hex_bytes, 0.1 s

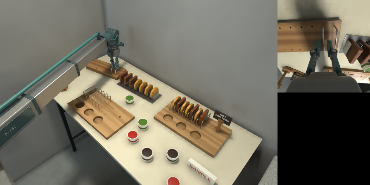R -165 783 1205, 0 100 0, 86 0 -52, 19. Base. Camera 1636, 0 65 76, 100 0 0

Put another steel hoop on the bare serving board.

800800800800800800FFF800800800
